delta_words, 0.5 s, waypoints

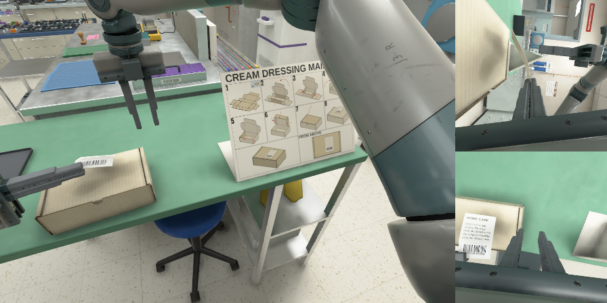R -200 304 469, 0 100 0, 92 0 39, 31. L -313 332 325, 87 3 50, -10 -97 23, 0. Base. Camera 486, 0 65 76, 100 0 0

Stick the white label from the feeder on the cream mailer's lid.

R left 39 down 16 near 13 L right 1 down 23 near 2 tipnear 3 tipright 1 open 1 B500500500
